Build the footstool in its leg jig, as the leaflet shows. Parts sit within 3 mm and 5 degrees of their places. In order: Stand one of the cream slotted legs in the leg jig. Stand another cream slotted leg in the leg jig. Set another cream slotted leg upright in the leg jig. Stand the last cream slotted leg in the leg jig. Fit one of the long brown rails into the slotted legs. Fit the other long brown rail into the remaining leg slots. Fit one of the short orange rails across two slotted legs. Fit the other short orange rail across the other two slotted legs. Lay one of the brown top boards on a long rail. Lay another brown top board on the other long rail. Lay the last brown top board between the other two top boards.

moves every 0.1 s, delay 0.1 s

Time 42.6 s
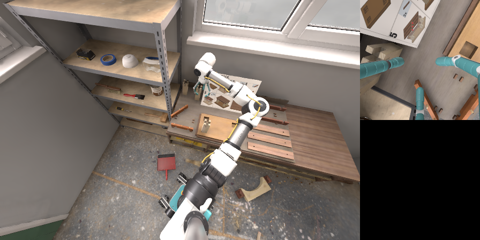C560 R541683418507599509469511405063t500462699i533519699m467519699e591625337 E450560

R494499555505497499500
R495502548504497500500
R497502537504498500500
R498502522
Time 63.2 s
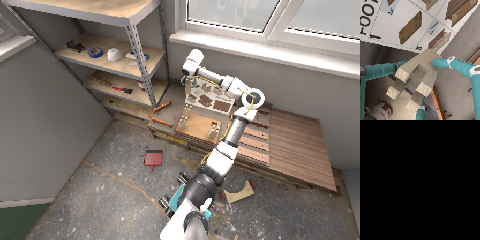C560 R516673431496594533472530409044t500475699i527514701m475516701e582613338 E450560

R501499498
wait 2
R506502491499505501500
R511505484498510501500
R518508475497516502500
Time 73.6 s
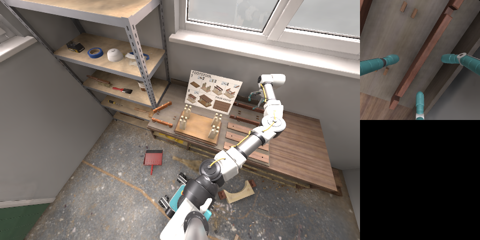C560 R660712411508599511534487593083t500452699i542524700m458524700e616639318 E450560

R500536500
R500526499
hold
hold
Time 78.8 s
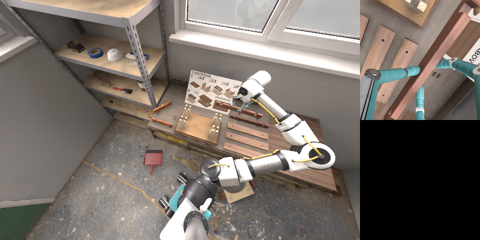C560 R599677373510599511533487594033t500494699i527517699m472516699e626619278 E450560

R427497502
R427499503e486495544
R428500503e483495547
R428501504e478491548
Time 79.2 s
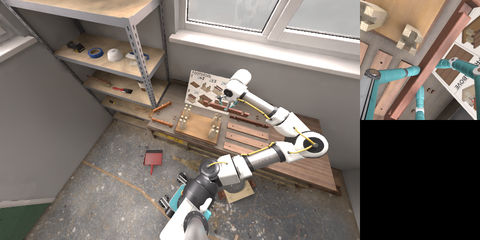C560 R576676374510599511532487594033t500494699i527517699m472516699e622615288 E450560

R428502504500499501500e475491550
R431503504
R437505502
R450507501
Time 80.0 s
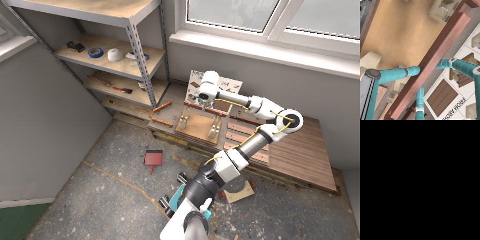C560 R542681375509599510532487594033t500494699i527517699m472516699e611613312 E450560

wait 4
R500499498
hold
R501500498
hold
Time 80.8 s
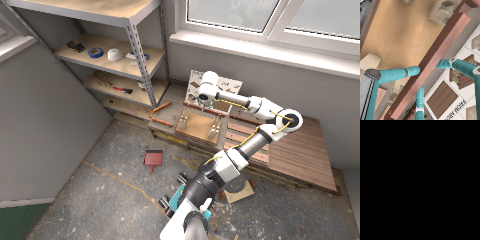C560 R542681375509599510532487594033t500494699i527517699m472516699e611614312 E450560

hold
hold
hold
R500500500498498501500
R501503502496497501500
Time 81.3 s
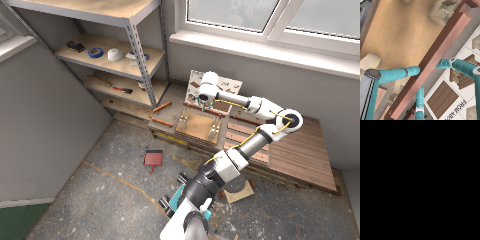C560 R542682375509599510532487594033t500494699i527517699m472516699e611614312 E450560

R501506502
R501509501
R500510499
R500511498
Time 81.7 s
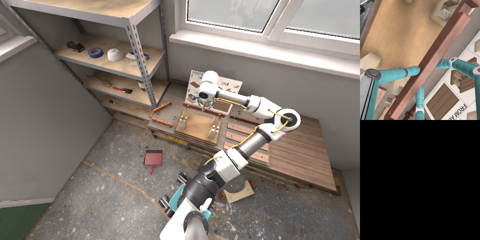C560 R542683376507599507530491595033t500494699i527517699m472516699e610615313 E450560

R500513498
R500515499
R500516499
R501517498
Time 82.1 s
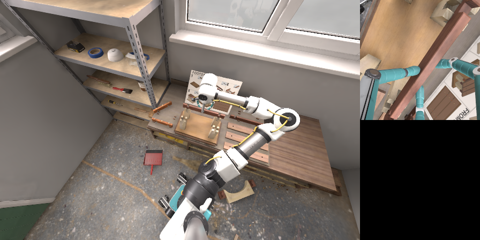C560 R542688376508599507529491595034t500494699i527517699m472516699e610616314 E450560

R501517498
R501516498
R500511498
hold
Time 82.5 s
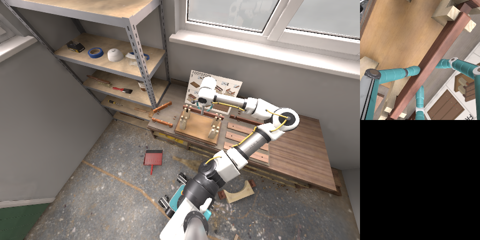C560 R542693376508599507529491595034t500494699i527517699m472516699e611616314 E450560

hold
hold
hold
Rt500489499i519511500m482511500
Rt500492496i521512500m480512500
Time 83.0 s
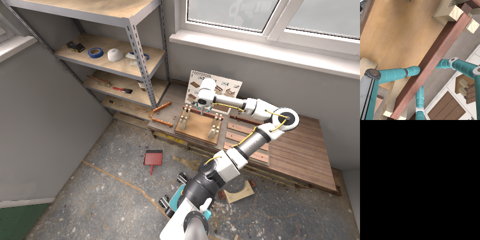C560 R542695376508599507529491595033t500494699i527517699m472516699e611616314 E450560

Rt500492496i522513500m478513500
Rt500487500i509505499m491506499
Rt500491503i498498500m502499500
Rt500494504i494495500m507496500
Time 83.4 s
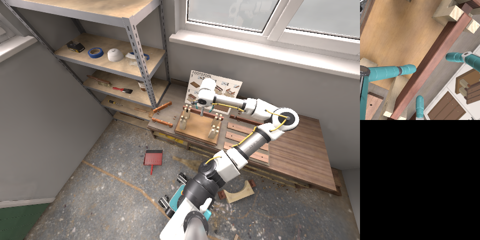C560 R542695376508599507529491595075t500483695i549530699m450529699e611616314 E450560

Rt500500502i494496500
Rt500501501m504498500
hold
Ri499499500
hold
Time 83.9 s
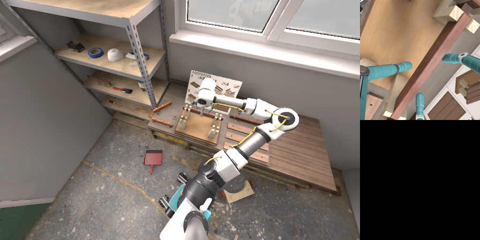C560 R542695376508599507529491595067t500478699i543525699m457525699e611616314 E450560

hold
R502489499t500480500i493496500m507496500
R505479499t500475500i498499500m502499500
R518471498500500501500t500478500i501500500m500500501
R533471496499500501500t500491500m497502500
R551474496i502501500
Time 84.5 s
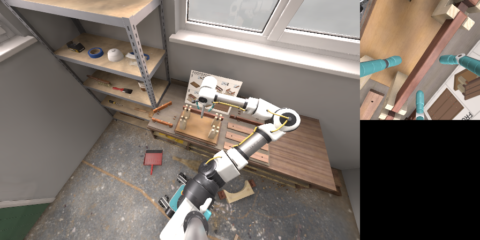C560 R543690376507599507529491595079t500454699i540523699m460523699e611615313 E450560

R563479495498501501500
R569484496e518500461
R572489496498501502500
R573495496
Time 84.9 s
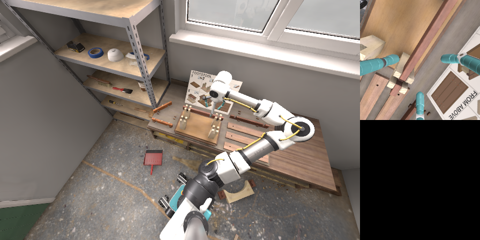C560 R561683376506600505530493595083t500452700i542524699m458524699e617613300 E450560

R574501497
R574508497499500501500
R572514499498501501500
R571520500498501501500
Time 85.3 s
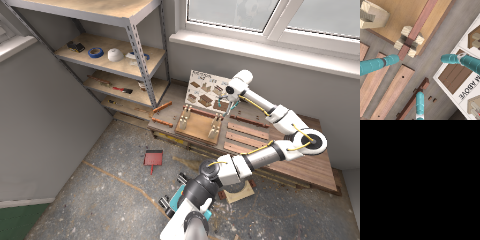C560 R584683375504600504530495595083t500452700i542524699m458524699e622615288 E450560

R570525501498501501500
R568529501
R567530502499500501500
R566531503
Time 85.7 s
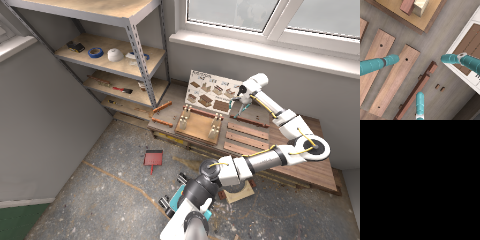C560 R606690376501600501531498595083t500452700i542524699m458524699e625618283 E450560

R566531504499501501500
R564530504
R560528503
R550524502
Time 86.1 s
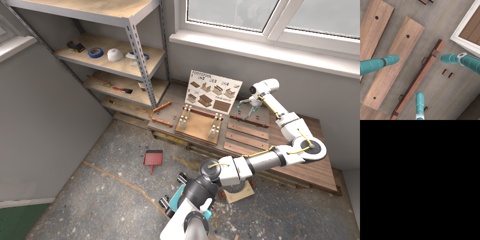C560 R626700377499600500532500595083t500452700i542524699m458524699e627623284 E450560

R540519501
R525512500
R513506499
hold
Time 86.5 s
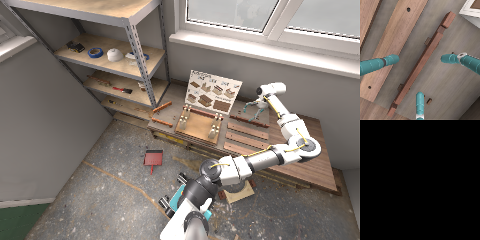C560 R640707378499600500532500595083t500452700i542524699m458524699e627627286 E450560

hold
hold
R500512499
R500525499
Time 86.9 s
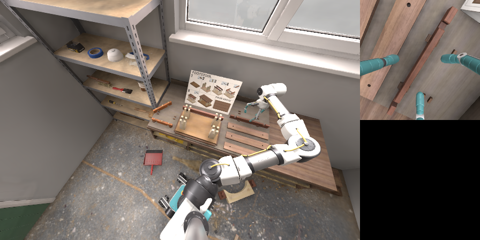C560 R641708378500600500532500595083t500452700i542524699m458524699e627627286 E450560

R500538500e503516509
R500543500e503518509
R500539499
R499533499
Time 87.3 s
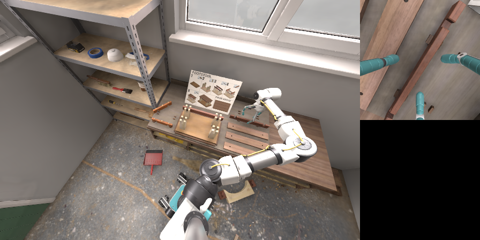C560 R641719379500600500532500595083t500452700i542524699m458524699e628631287 E450560

R499520499
R500510499
hold
hold
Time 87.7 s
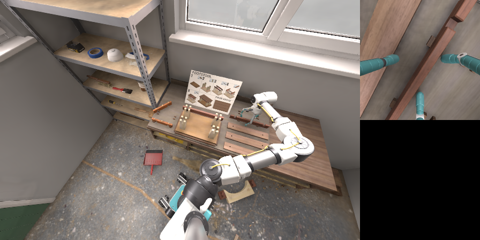C560 R641726379500600500532500595083t500452700i542524699m458524699e628634288 E450560

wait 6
Rt500519500i483491500m517490500
Rt500514502
Rt500514502
Rt500514501i496497500
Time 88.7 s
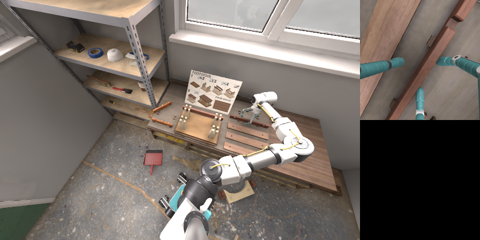C560 R641726379500600500532500595055t500466700i529517699m471517699e628634288 E450560

Rt500517499
Rt500518498i499498500m502499500
Rt500515498m502498500
Ri498497500m502498500
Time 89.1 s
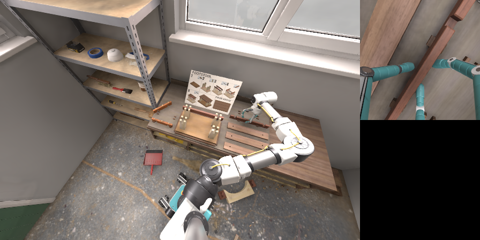C560 R641726379500600500532500595037t500484700i526515699m475515699e628634288 E450560

Ri498497500
Rt500508499i498496500m501497500
R500499499t500510498i498495500m501496500
Rt500513497i498495499
Rt500514496i498493499m500494499
Rt500514494i498492497m500493498
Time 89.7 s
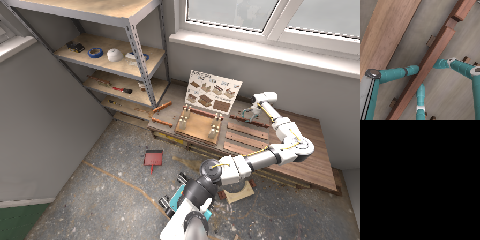C560 R641726379500600500532500595031t500493701i525516700m475516700e628634288 E450560

R500494499
R499486499
R493475499
R482467500
R469461501
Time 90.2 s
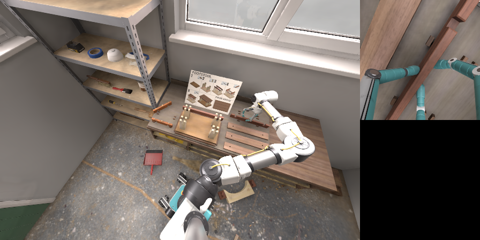C560 R641723379500600500532500595031t500493700i525516699m475516699e628633288 E450560

R457456502
R450453502
R446452501
R444453500e494487508
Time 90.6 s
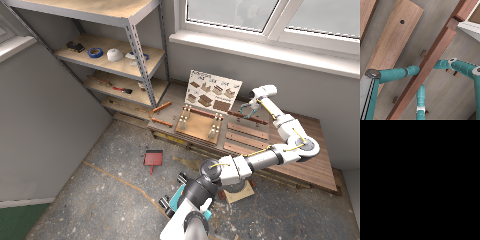C560 R629710380500600500532500595031t500493700i525516699m475516699e627627286 E450560

R443454499
R442455498
R441456496
R440459494
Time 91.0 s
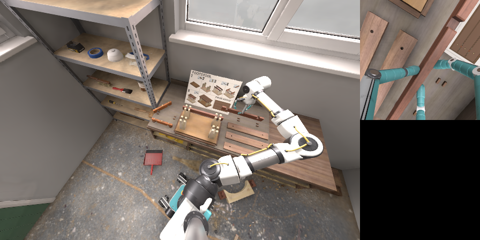C560 R611696380501600500532499595031t500493700i525516699m475516699e625623287 E450560

R439462491
R437465488
R436468485
R435473482499501501500
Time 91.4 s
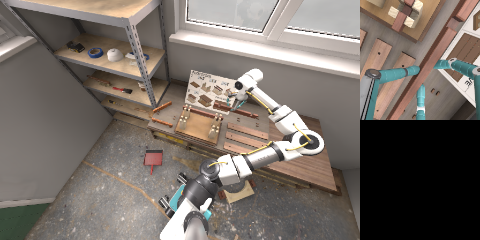C560 R592684378501600500532499595031t500493700i525516699m475516699e623618290 E450560

R434478479
R433483477e490494519
R433487475e490495521
R433492473
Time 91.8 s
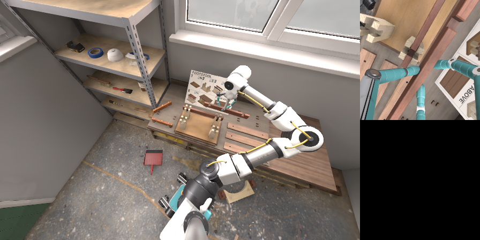C560 R571676372500600500533500594031t500493700i525516699m475516699e620614293 E450560

R434496471
R434500470
R435503469
R438507470
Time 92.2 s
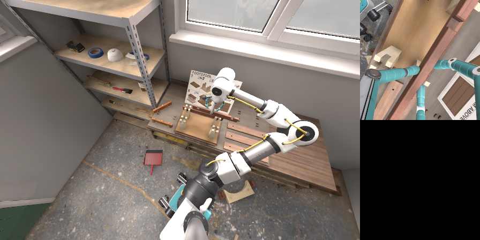C560 R550675364501600500533500594031t500493700i525516699m475516699e616612299 E450560

R444509472
R455512476
R468515483500500501500
R482514489
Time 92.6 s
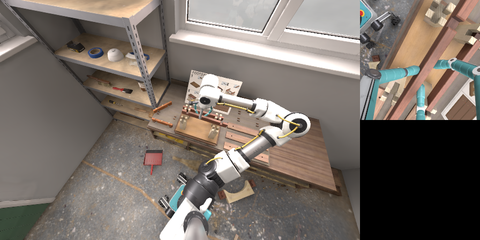C560 R532677355501600500533500594031t500493700i525516699m475516699e611610308 E450560

R492509494
hold
hold
hold
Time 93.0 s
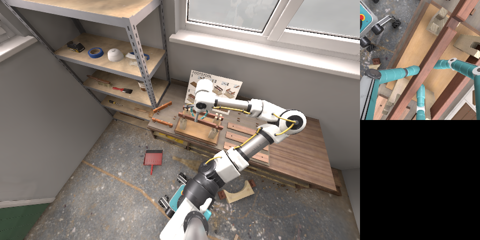C560 R527681353500600500533500594031t500493700i525516699m475516699e610611310 E450560

R500501498499499499500
R499503497498499498500
R499506497
R499509498
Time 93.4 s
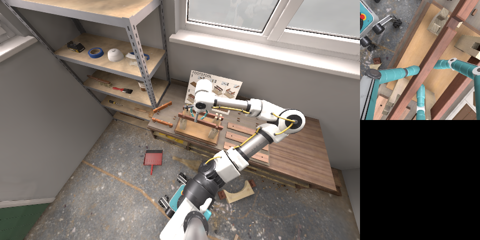C560 R527682353501600499532501595031t500493700i525516699m475516699e610611311 E450560

R500510498
R501511498500500499500
R501513499
R501515499e498507509
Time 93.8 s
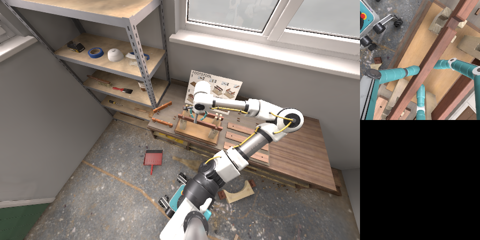C560 R527685353502600498532501595031t500493700i525516699m475516699e609611312 E450560

R500516498
R500517498
R500517498
R500516498
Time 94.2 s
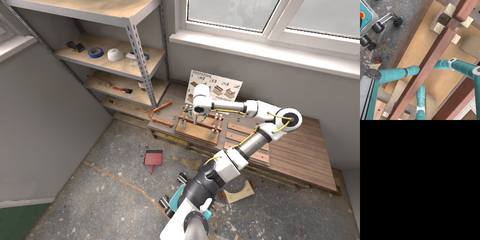C560 R527691352502600498532501595031t500493700i525516699m475516699e609612313 E450560

R501512498
hold
hold
hold
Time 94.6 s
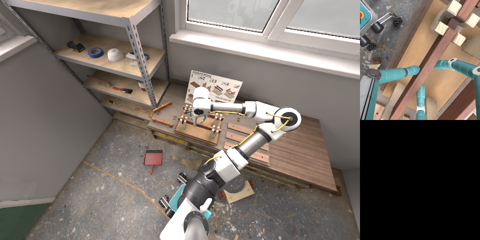C560 R527694352502600498532501595031t500493700i525516699m475516699e609613314 E450560

Rt500487500i512507500m488507500
Rt500490498i518510500m482510500
Rt500492497i519511500m481511500
Rt500489500i510506500m490506500
Rt500493501i500499500m501499500
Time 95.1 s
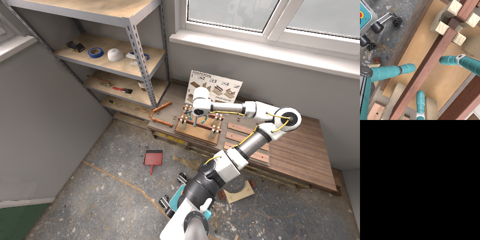C560 R527695352502600498532501595062t500484698i541525699m459525699e609613314 E450560

Rt500495502i495496501m505496500
Rt500501501m505496500
hold
Ri499499500
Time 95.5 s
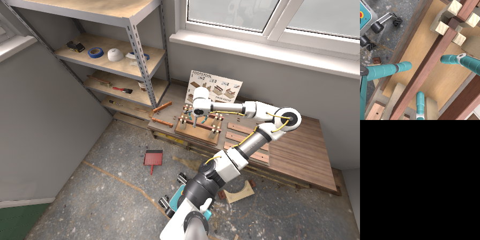C560 R527695352502600498532501595064t500477699i540524699m460524699e609613314 E450560

Rm501499500
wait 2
R499488499t500485500i494496500m507496500
R497476501500498500500
R487466508501494501500
R475463517502489501500
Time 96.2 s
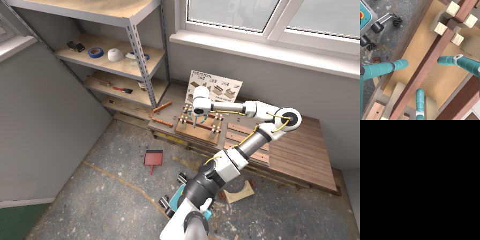C560 R527692353502600498532501595062t500466700i534520699m466520699e609613314 E450560

R462468527502485502500
R452475534502482502500
R447486539502481502500
R446495541503481502500
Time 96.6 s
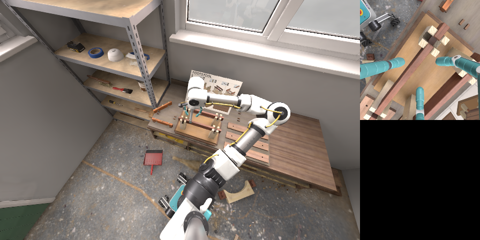C560 R517681360501600500518500598062t500463699i533519699m468519699e602615325 E450560

R445505543504481502500
R444512544504480502500
R445520544504480502500
R446525545504479502500
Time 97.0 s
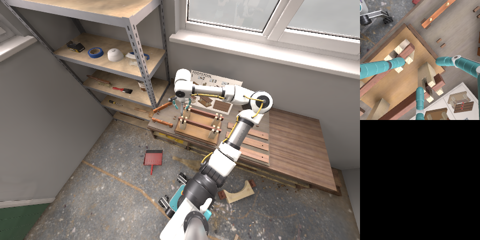C560 R499681374500600503497497600062t500463699i533519699m468519699e586611335 E450560

R448529545505479502500
R450531545505479502500
R451533546505480502500
R452533547505480501500
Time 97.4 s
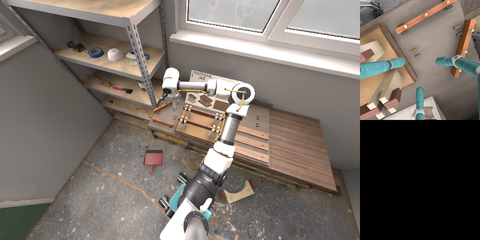C560 R483690389498600506475494597062t500463699i533519699m468519699e568607342 E450560

R454532546505480501500
R456530544505481501500
R463526538505484501500
R470522531504487501500
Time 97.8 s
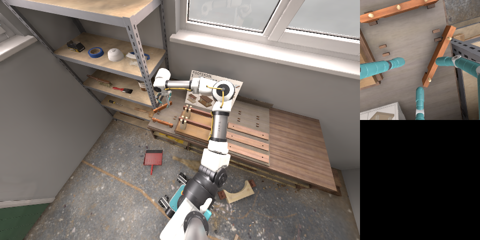C560 R468700404495599509455490589062t500463699i533519699m468519699e550610348 E450560

R481514520503491501500
R490507510
R496502503
hold
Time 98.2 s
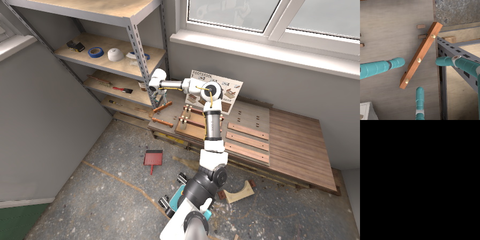C560 R460706412494599511445487582062t500463699i533519699m468519699e540614351 E450560

R501500499501500500500
hold
hold
R501511499
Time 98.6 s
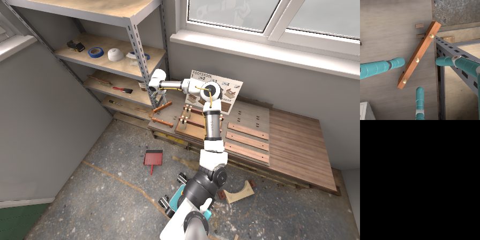C560 R459706413493599512444486582062t500463699i533519699m468519699e540614351 E450560

R501524500
R501538501
R500543502501500500500
R500541500
